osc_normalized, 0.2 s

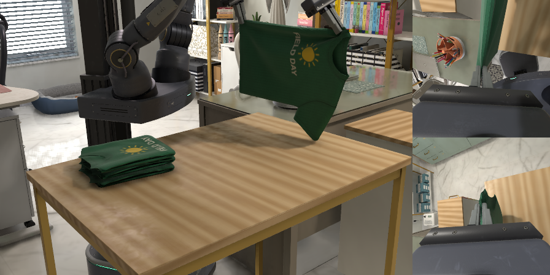R 757 -122 365, 57 -2 -82, -48 -82 -32, 4. L 387 93 368, 16 28 -95, -48 -82 -32, 4. Base. Camera 958 -1603 531, -37 87 -32, 92 38 -3

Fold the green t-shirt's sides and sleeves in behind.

[0.011, 0.037, 0.060, 0.004, -0.034, 0.002, 1.00, 0.015, 0.037, 0.062, 0.019, -0.019, 0.000, 1.00, 0.000, 0.000, 0.000]
